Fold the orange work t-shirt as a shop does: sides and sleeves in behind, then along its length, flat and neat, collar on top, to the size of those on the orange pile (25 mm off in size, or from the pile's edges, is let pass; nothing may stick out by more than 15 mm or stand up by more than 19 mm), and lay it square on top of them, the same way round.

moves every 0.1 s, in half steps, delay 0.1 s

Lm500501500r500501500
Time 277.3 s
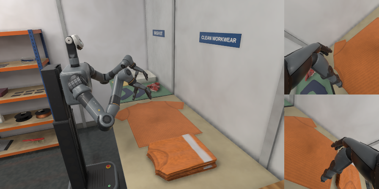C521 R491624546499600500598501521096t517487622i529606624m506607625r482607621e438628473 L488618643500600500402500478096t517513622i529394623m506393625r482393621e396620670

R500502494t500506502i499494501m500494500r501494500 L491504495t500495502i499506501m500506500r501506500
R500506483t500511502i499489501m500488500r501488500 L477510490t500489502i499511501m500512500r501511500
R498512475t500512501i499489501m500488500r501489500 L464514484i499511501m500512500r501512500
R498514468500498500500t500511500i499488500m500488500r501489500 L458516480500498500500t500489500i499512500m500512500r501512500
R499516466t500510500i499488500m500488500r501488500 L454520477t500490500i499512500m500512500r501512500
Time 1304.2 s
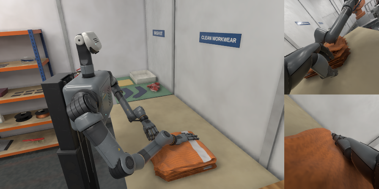C521 R556690483531594516584465542028t558604573i533643596m506653601r478644597e470635394 L504679496522590462454544577039t517482623i526427624m506425624r485425621e430605589

Rt501499501 L504502488i500497500
Rt501499501 L503500490i500499500
Li500501500
Ri500498503
Lm500497501
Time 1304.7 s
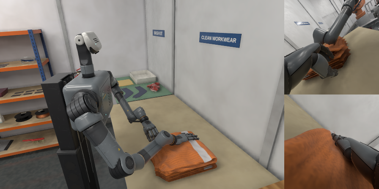C521 R556690483531594516584465542029t559603574i533643596m506653601r478644597e470635394 L505679494522590462454544577039t517482623i526424624m506427624r485425621e431607588

Ri500499501
Rt500500499 Lm500496501
hold
Rt499500500i500500499 Lm500496501
Ri500500499 Lm500496502
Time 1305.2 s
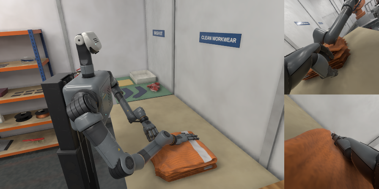C521 R556690483531594516583465542028t558603574i533642597m506653601r478644597e470635394 L505679493522590462454544577040t517482623i526425624m506425624r485425621e431607588

Ri500500499
Ri500500498
Ri500500498
Ri500501497
Ri500502495
Ri500503494
R500492500499502503500i500502494 L501500502503500501500m500498500
R499476498499502503500i500500498 L500498506
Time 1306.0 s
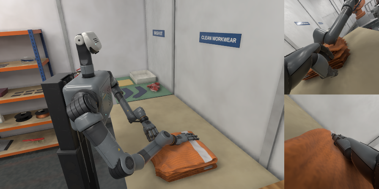C521 R556690483531594516584465542030t557603574i534645592m506653601r478644597e470635393 L505679493522590462454544577040t517482623i526425624m506424625r485425621e431607588

R500464494497502503500t501500499i500501499 L501496508503498503500
R496458491498502505500t501500500i500501501 L500494511506498504500m500501499
R493456483498502505500i500500502e515480472 L498492512508498503500m500502499
R491454478496504506500i500498504e513478469 L498488512506498504500
R488454470496504506500i499496505e507478465 L501486513506498504500m500501500
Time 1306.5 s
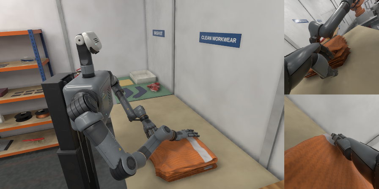C521 R555681480528595514586469541030t559603574i534646591m506653601r478644597e472632389 L505678496520592466452539579041t517482623i526425624m506424624r485425621e432603590

R486456465498504505500e501480461 L501486513509498505500
R483460457498504505500 L500484511509498505500
R481464454497502508500t499500500 L501482508508498503500
R480470450497502508500 L501482508509498505500
R479472448497504508500 L501482508507498506500
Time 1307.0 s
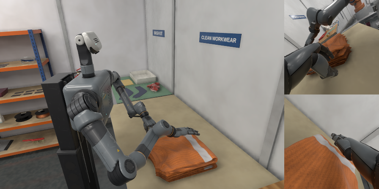C521 R550669470523597510589475539028t558603574i533642596m506653601r478644597e472626378 L505674499517595473449532580040t517482623i526425624m506425624r485425621e436596592

R479478448497504508500 L500482506507498506500
R479478448496504506500 L500482506509498505500
R478482451496504506500e485472458 L500482506508498503500
R481486452496502506500 L500482504506498504500
R484488455498502505500 L499484503506498504500
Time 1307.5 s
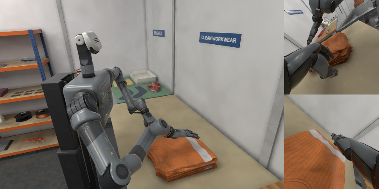C521 R544663456517598507591481536028t558603574i533642596m506653601r478644597e468620366 L505669501513597480446524581040t517482623i526425624m506425624r485425621e440587594

R483490457498504505500 L501486504506500504500
R485492463498502505500 L501488504506500504500
R487492468498502505500 L501488502505498502500
R493496481
hold
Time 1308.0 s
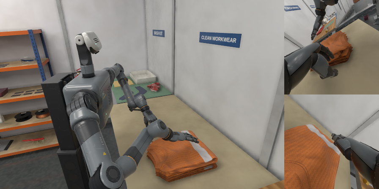C521 R540660445513599505593486534028t558603574i533642596m506653601r478644597e462614357 L505665502510599486444517581040t517482623i526425624m506425624r485425621e443581595

R500500500
hold
hold
B493500500
B479500500
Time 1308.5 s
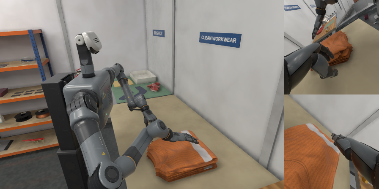C521 R539660444513599505593487534028t558603574i533642596m506653601r478644597e461614357 L505665502510599486444517581040t517482623i526425624m506425624r485425621e442581595

B464500500
B454500500
B450500500
B453500500
B463500500
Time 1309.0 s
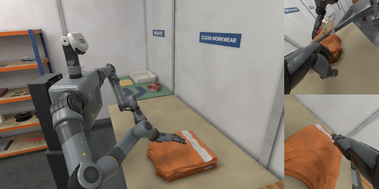C521 R520660445513599505593486534028t558603574i533642596m506653601r478644597e443614358 L485664503510598486444517581040t517482623i526425624m506425624r485425621e424581595

L509502501 B478500500
hold
hold
hold
hold
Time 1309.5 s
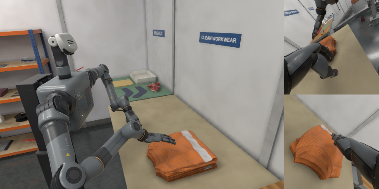C521 R509660445513599505593486534028t558603574i533642596m506653601r478644597e432614358 L475665503510598486444517581040t517482623i526425624m506425624r485425621e413581595

hold
R492496497 L498498494499496498500t500502500i500498500m500498500r500498500
R494498491499500503500 L504500490499492496500
R496500489 L509500485496490495500
R493500488500500504500 L509498484495488493500
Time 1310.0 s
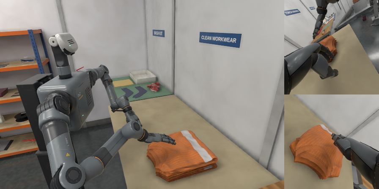C521 R509660444512599504593488534028t558603574i533642596m506653601r478644597e432613357 L476664502512598485441519579043t517483623i526424624m506423624r485423621e411585595

R488498487498500505500 L506498483497486493500
R486496486498502505500 L505498481497484493500
R486498486498502505500 L509498479497484493500
R488500486498500505500 L511498478494484491500
R487500484498500505500 L511498478494482491500
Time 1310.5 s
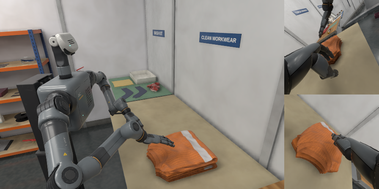C521 R506659440508600503594492534028t558603574i533642596m506653601r478644597e430611355 L478664497520597484433525570044t517483623i526423624m506423624r485423621e406597593

R486500482498500505500 L510500477494480491500
R486500482498500505500 L509500475496480489500
R484500483498500505500 L509500475496482489500
R484502483499502507500 L511500474494482491500
R484504483499502507500 L513502473494480491500
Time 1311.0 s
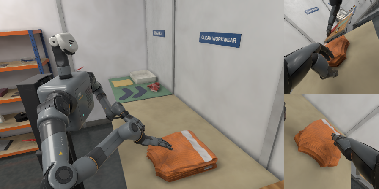C521 R502659436503600501594497534028t558603574i533642596m506653601r478644597e428607351 L481664491531594484425535556044t517483623i526423624m506423624r485423621e397615584

R484504483498500505500 L513502473494480490500
R484504483498500505500 L511502474496480489500e471552445
R486506482497500508500 L511502474496480491500
R487510484497500508500 L512504476494480491500
R488512486498502505500 L512506476494482491500
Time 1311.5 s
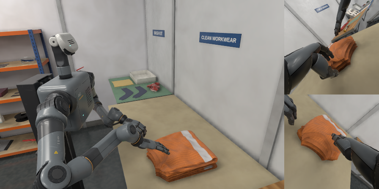C521 R497661431497600499594503533028t558603574i533642596m506653601r478644597e425603349 L485664484542590486419544539044t517483623i526423624m506423624r485423621e389630569

R487512488498502505500 L512506476494482490500
R487512490498500505500 L511508478494482491500
R490514491498500505500 L511508480494484491500
R493516492498500505500 L512508482496484491500
R493516494500500504500 L510510483497484493500
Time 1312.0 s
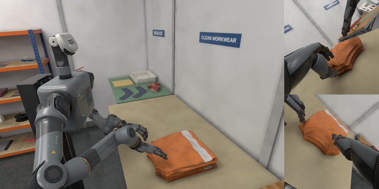C521 R494664428492600497594509532028t558603574i533642596m506653601r478644597e423602347 L488666478551585489418552522044t517483623i526423624m506423624r485423621e383638553

R494516496500500504500 L509510485495486493500
R494516496 L508510488495488493500
R497514499499502503500 L509510490496490495500
R497512499497502503500 L507508491499492496500
R500506500499500503500 L504506494499494498500
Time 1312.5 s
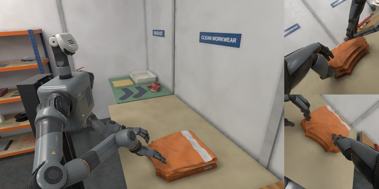C521 R492669426488599496594513531028t558603574i533642596m506653601r478644597e423603348 L491669474558581494419558509044t517483623i526423624m506423624r485423621e382642543

hold
hold
hold
R500502500
R501506497
R500510496
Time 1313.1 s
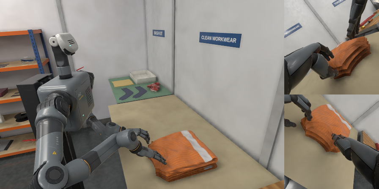C521 R492669426487599496594514532028t558603574i533642596m506653601r478644597e423603348 L492670473559581495419559507044t517483623i526423624m506423624r485423621e382642542

R500510496
R499510498
R500512500
R501512502
R500510500
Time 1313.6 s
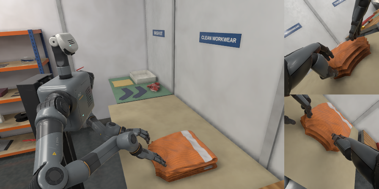C521 R492672426487599496594514532028t558603574i533642596m506653601r478644597e422604348 L492670473559581495419559508044t517483623i526423624m506423624r485423621e382642542

R500510500
R500510500
R500510500
R500508500e504498500
R500506500
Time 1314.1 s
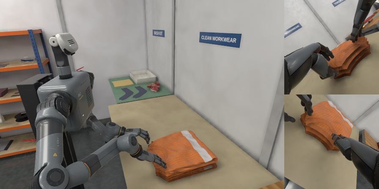C521 R492675426487599496594514532028t558603574i533642596m506653601r478644597e422606349 L492670473559581495419559508044t517483623i526423624m506423624r485423621e382642542

R500506500
R500506500
R500506500
R500506500
R500508500
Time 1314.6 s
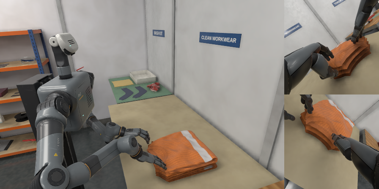C521 R492677425487599496594514532028t558603574i533642596m506653601r478644597e422606349 L492670473559581495419559508044t517483623i526423624m506423624r485423621e382642542

R500508500
R500508500
hold
R500504500
hold
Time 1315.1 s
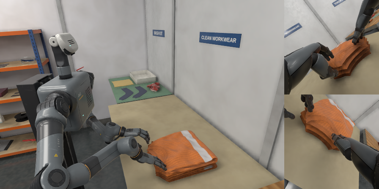C521 R492678426488599496594513532028t558603574i533642596m506654601r478644597e422607349 L492670473559581495419559508044t517483623i526423624m506423624r485423621e382642542

Rm500499501
hold
Rm500498501 Lt500505500i500495500m500496500r500496500
L505504502m500495500r500495500
L509506501
L509506501
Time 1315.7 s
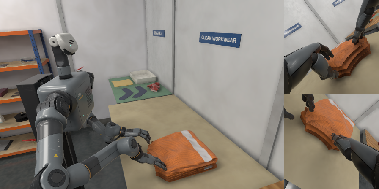C521 R492679426488599496594513532028t558603574i533642596m506653600r478644597e422607349 L492670473559581495419559508052t517487623i527419624m506419624r484419621e382643542

Rm500498503 L509506501
L510506503
L510506503
L509506501
Rm500498503 L511506500
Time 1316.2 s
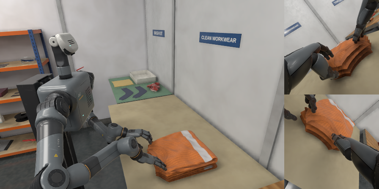C521 R492679426488599496594513532028t558603574i533642596m506653601r478644597e422607350 L495672474559581495419559507053t517488623i527419624m506418624r484418621e384643542

L512506502
Rm500497503 L510506503
L510504503
L512502502
L512502502
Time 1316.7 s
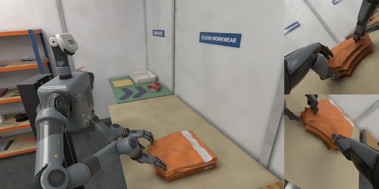C521 R492679426488599496594513532028t558603574i533642596m506653601r478644597e422607349 L498673474558581495419559507053t517488623i527419624m506418624r484418621e386644541

L512502502
L512502502500502500500
L510502503
Rm500497504 L510502503
R500500500500500500500 L500500500
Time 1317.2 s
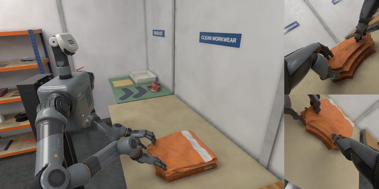C521 R492679426488599496594513532028t558603574i533642596m506653601r478644597e422607349 L500674475558581494419559508054t517489623i527419624m506418624r484418621e388644541

hold
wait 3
Rm500498502
L500502500t500496500i500502500m500502500r500502500
L501502502499498503500t500497500i500501500m500501500r500504500
L499500503501498508500t500493500i500503500m500501500
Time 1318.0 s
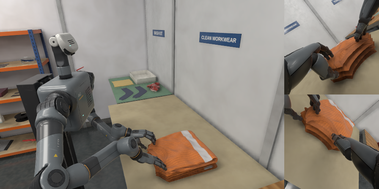C521 R492678426489599496594512532028t558603574i533642596m506653602r478644597e422607349 L500674475558581494419559508052t517487623i527420624m506419624r484419621e388644541

L501498502501500513500t500489499i500505500m500502500
L503498501502500514500t501488499i499507500m500503500
L503498501502500516500t500503500i500500501
L504500500501500519500i500498500
Rm500499502 L506502498502500521500
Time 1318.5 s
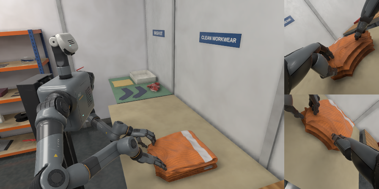C521 R492678426489599496594512532028t558603574i533642596m506653602r478644597e422607349 L500674475549587495413549508038t517478623i526425625m506421624r485422621e389645539

L506502498502500521500
L506502500503500518500
Rm500498501 L504504500502500516500
Rm500499500 L504504500502500514500
Rm500499500 L504502499501500513500
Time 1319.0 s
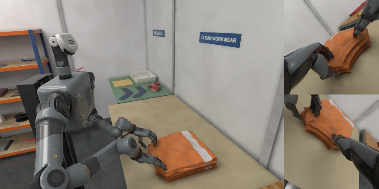C521 R492678426489599496594512532028t558603574i533642596m506652603r478644597e422607349 L501675475532595497406532509046t517485623i526422624m506422624r485422621e394646537

Rm500498500 L502500499501500508500
hold
Rm500501497
Rm500501497
hold
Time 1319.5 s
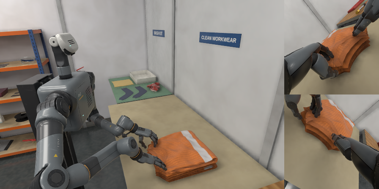C521 R492679426488599496594512532028t558603574i533642596m506652601r478644597e422607349 L501675475526596497404527509046t517485623i526422624m506422624r485422621e397647535

hold
Rm500500501 L501500502499496487500
Rm500501501 L499496503498492475500
Rm500500502 L499496503497494471500
Rm500498503 L501496502498498468500
L503498501498500468500
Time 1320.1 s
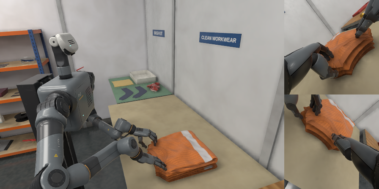C521 R492678426488599496594512532029t558603574i533642596m506654600r478644597e422607349 L502674475540591498409540505046t517485623i526422624m506422624r485422621e392646536

L504498500497500471500
L505500502498500473500t500497500
L507502501499500477500t501495500
L506502500500502483500
L506500500497502488500t501495500
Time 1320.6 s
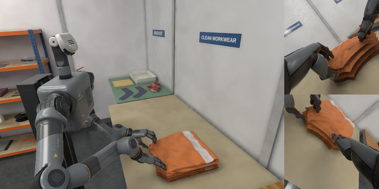C521 R492678426488599496594512532028t558603574i533642596m506653601r478644597e422607349 L503673476563577497423563505048t516487623i526422624m506422624r485422621e389645540

L509496501t501495500
L511492500t502495500
L511488500t502495500
L509488501
L507488501t500501500
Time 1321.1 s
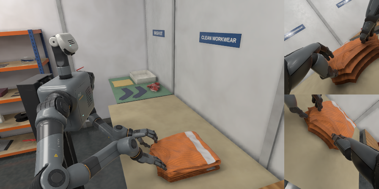C521 R492679426488599496594512532028t558603574i533642596m506653601r478644597e422607349 L505671476566575495425566505043t518482623i526422624m506422624r485422621e390645540

L509486501t499503500
L512486502
L512488502
Rm500500501 L512490502
L511490500
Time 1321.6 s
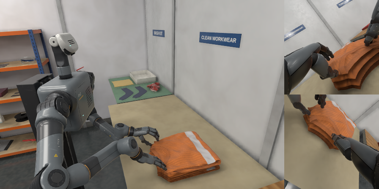C521 R492679426488599496594512532028t558603574i533642596m506653601r478644597e422607349 L507668476566575495425566505045t517484623i526422624m506422624r485422621e391645539

L509492501
L509494501
Rm500500499
Rm500501499
Rm500499500
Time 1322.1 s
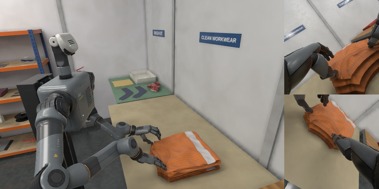C521 R492678426488599496594512532028t558603574i533642596m506653602r478644597e422607349 L510666476566575495425566505046t517484623i526422624m506422624r485422621e393646538

hold
Rm500499501 Lt500502500i500498500m500498500r500498500
R500494500 L500498500502504499500
R500486500 L499494503502508499500
R503482501 L498490505500510500500
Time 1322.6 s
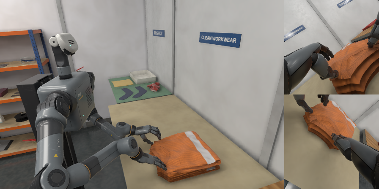C521 R492678426488599496594513532028t558603574i533642596m506653601r478644597e422607349 L510666476566575495425566506048t517486623i526421624m506421624r485421621e393646539

R503480501 L499490507500512500500
R503476503500502500500 L499490507500514500500
R505474502 L499490509500516500500
R508474503m500500499 L500490511500518500500
R510476504499500498500 L499492513500518500500
